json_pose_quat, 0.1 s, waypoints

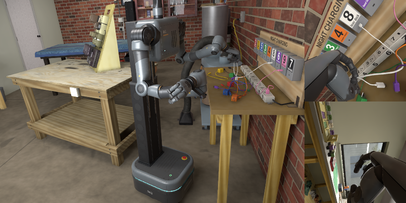R 385 -487 1055, -59 -65 -49, 45 -76 47, 16, tips 17 24 107, 26 69 109, 6 44 75, -13 40 67. L 428 423 1019, -1 35 -94, -85 -49 -18, 0, tips 17 -39 107, 24 -48 108, 6 -45 64, -14 -43 56. Base. Camera 843 -1241 1438, -54 75 -39, 83 56 -8
{"right": {"position": [0.385, -0.487, 1.055], "rotation": [0.327, 0.854, 0.114, -0.387], "gripper": 0.016, "thumb": [0.017, 0.024, 0.107], "index": [0.026, 0.069, 0.109], "middle": [0.006, 0.044, 0.075], "ring": [-0.013, 0.040, 0.067]}, "left": {"position": [0.428, 0.423, 1.019], "rotation": [0.154, -0.859, 0.479, 0.090], "gripper": 0.000, "thumb": [0.017, -0.039, 0.107], "index": [0.024, -0.048, 0.108], "middle": [0.006, -0.045, 0.064], "ring": [-0.014, -0.043, 0.056]}, "base": [0.000, 0.000, 0.000]}

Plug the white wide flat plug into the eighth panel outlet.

{"right": {"position": [0.385, -0.488, 1.056], "rotation": [0.325, 0.853, 0.121, -0.389], "gripper": 0.017}, "left": {"position": [0.429, 0.422, 1.021], "thumb": [0.019, -0.047, 0.103], "index": [0.024, -0.040, 0.103], "ring": [-0.013, -0.043, 0.056]}}
